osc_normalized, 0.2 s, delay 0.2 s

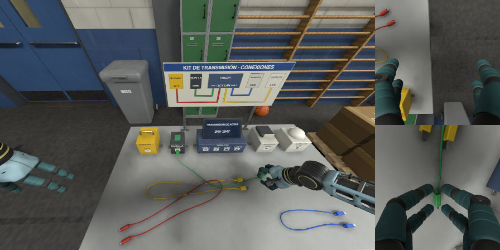R 379 -369 49, 36 12 -93, 87 31 38, 12, tips 19 -14 131, 19 14 131, -19 14 131, -19 -14 131. L 285 428 254, 0 0 -100, 0 100 0, 112, tips 19 66 131, 19 -66 131, -19 -66 131, -19 66 131. Base. Camera 133 -1 640, 72 -1 -70, -1 -100 0

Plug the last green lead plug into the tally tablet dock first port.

[0.030, 0.011, -0.021, 0.000, 0.000, 0.000, 0.79, 0.000, 0.000, 0.000, 0.000, 0.000, 0.000, 0.000, 0.000, 0.000, 0.000, 0.000, 0.000, 0.003, 0.000, -0.001, 0.000, 0.000, 0.000, -1.00, 0.000, 0.000, 0.000, 0.000, 0.000, 0.000, 0.000, 0.000, 0.000, 0.000, 0.000, 0.000, 0.000, 0.000, 0.000]
